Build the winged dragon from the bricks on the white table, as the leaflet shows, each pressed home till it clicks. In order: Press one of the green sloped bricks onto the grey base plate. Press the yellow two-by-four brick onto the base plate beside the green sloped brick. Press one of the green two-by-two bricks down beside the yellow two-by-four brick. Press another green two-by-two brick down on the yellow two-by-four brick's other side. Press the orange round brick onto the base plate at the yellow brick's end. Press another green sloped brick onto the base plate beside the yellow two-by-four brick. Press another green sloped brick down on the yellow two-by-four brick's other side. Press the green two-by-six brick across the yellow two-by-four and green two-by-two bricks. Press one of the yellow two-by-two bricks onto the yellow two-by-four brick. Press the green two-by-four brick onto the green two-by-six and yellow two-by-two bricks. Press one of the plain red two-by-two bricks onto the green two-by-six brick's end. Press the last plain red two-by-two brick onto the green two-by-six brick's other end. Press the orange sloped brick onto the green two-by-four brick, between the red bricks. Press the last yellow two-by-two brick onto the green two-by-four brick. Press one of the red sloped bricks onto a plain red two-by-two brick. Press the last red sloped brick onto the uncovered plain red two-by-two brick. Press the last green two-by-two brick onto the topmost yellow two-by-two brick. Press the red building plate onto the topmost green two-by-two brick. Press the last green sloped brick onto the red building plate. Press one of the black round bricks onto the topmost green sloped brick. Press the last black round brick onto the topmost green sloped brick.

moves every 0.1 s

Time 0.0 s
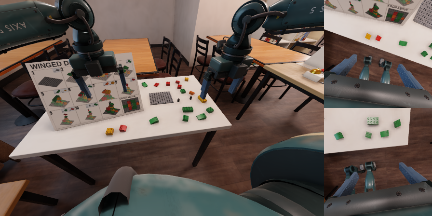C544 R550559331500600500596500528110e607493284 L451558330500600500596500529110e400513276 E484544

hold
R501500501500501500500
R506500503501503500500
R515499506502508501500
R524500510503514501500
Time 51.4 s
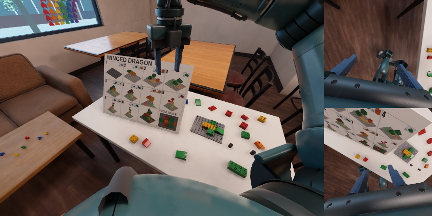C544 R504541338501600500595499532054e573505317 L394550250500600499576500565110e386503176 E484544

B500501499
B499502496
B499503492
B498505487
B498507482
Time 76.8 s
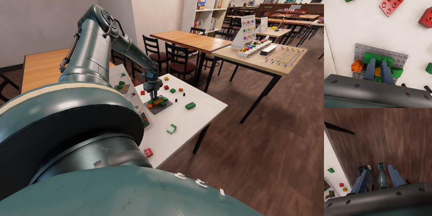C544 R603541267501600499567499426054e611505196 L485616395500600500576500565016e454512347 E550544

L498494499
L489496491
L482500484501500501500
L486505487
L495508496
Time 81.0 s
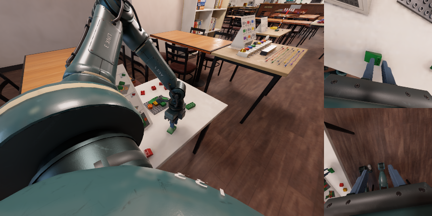C544 R603541267501600499567499426054e611505195 L514618341500600500562500579020e467504345 E550544

L500505500500500500500e498507503
hold
hold
L500500500500500500480
hold
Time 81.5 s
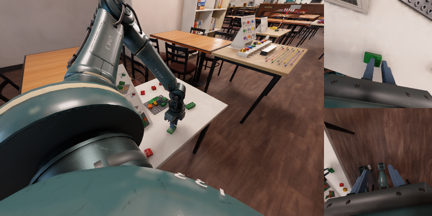C544 R603541267501600499567499426054e611505196 L514619341500600500562500579015e467506346 E550544

hold
hold
hold
hold
L500491500
L500481502
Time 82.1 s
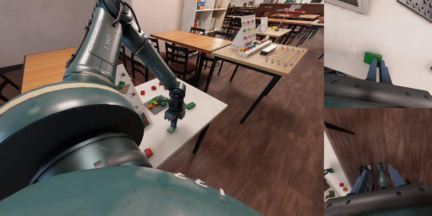C544 R603541267501600499567499426054e611505195 L514616341500600501562500579008e466505346 E550544

L497472508500501500500
L492469517500503500500
L484476533500505500500
L478486548500507500500
L474495555500508501500
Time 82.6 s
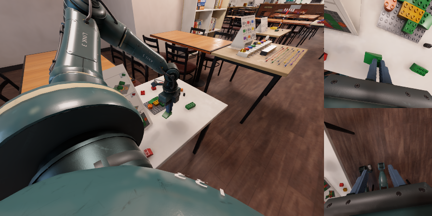C544 R603541267501600499567499426054e611505195 L507604358501600500568500573008e449504343 E550544

L474501555500508501500
L475506554500507500500
L477510550500506500500
L485513534501505500500
L493512517
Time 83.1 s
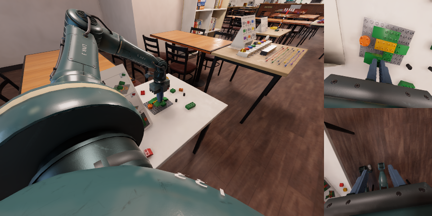C544 R603541267501600499567499426054e611505195 L496609381500600499576500565008e442514345 E550544

L498507506
hold
L500500500
hold
L500501500
L501507500
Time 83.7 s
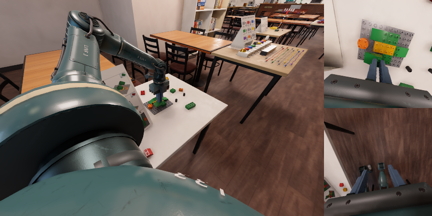C544 R603541267501600499567499426054e611505196 L495610382500600500576500565008e443515345 E550544

L502512501
L501513502
L501511502500501500500
L500508501
L500505501
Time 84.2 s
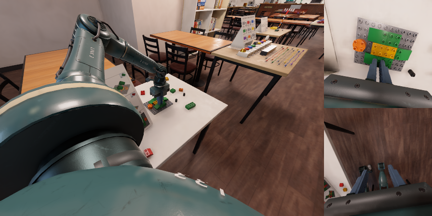C544 R603541267501600499567499426054e611505195 L496616383500600500577500564008e446517347 E550544

L500503500
hold
hold
L500500500500500500510
L500500500500500500508
hold
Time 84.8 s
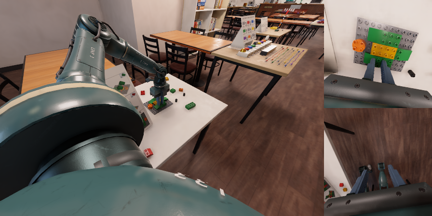C544 R603541267501600499567499426054e611505195 L496616383500600500577500564018e447517347 E550544

L500499500
L500497500
L498494499
L489496491
L481500485
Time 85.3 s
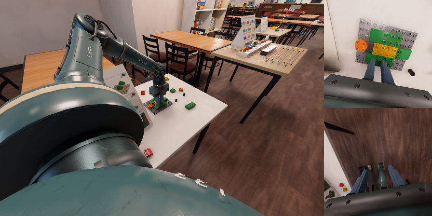C544 R603541267501600499567499426054e611505195 L494614381500600500577500564016e443516346 E550544

L486505488
L495508495
L500510499500500501500
L500510501
L499512500
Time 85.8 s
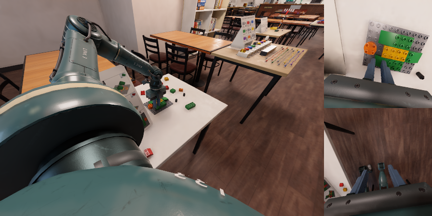C543 R603541267501600499567499426054e611505196 L491617378500600501577500564016e440517346 E550544

L499514500
hold
L499512500
hold
hold
L499505500499500500500
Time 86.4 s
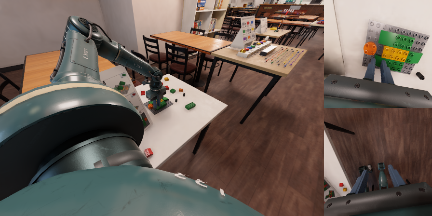C543 R603541267501600499567499426054e611505196 L491618379500600502577499564015e441518346 E550544

L499498501500500500500
L499487505
L497474510500500501537
L491463520500499500500
L483457529499498500500
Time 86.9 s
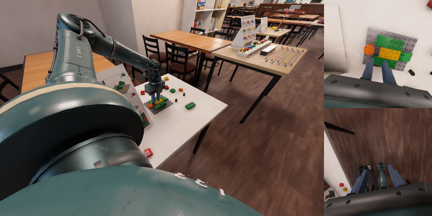C544 R603541267501600499567499426054e611505196 L489608383501600502576498565027e436516343 E550544

L474458531499498500500
L466463530500498501500
L456473527500498501500
L448482522500498501500
L443494516499498500500
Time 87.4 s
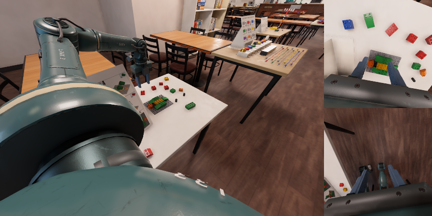C544 R603541267501600499567499426054e611505195 L468590398500600501574499568053e425518338 E550544

L441502512499498501500
L441510506500498501500
L441513501500497501500
L441516495500497501500
L443518489500498501500
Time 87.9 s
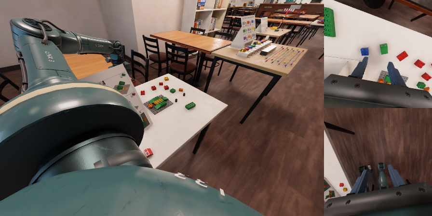C544 R603541267501600499567499426054e611505196 L440594401501600500571499571053e417516331 E550544

L445519483500498501500
L447520478500498501500
L449521474500498501500
L451522471500498500500
L453522469499498500500
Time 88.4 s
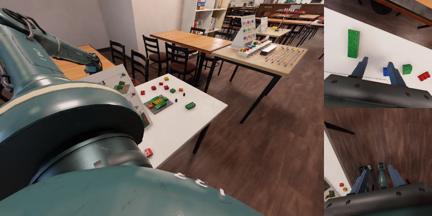C544 R603541267501600499567499426054e611505195 L408606388500600501568499573053e412511324 E550544

L457521468499498501500
L466517473
L477512481500499500500
L488506490
hold
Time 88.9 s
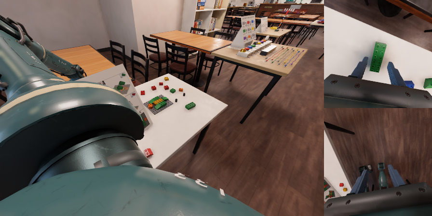C544 R603541267501600499567499426054e611505195 L392614376500600500566499575053e408512319 E550544

hold
L500500500
L500502500
L500512500
L500522500
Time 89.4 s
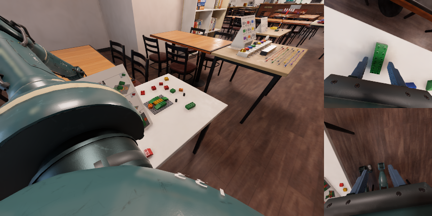C544 R603541267501600499567499426054e611505196 L392616375500600500566500575053e408513320 E550544

L501520500
L501512500
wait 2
L499500500500500500460
L500500500500500500460
L500500500500500500460
hold
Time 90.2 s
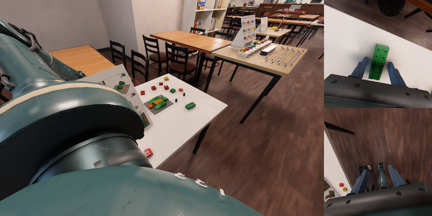C544 R603541267501600499567499426054e611505196 L392622375500600500566500575053e408516322 E550544

hold
hold
L500500500500500500460
L500500500500500500464
hold
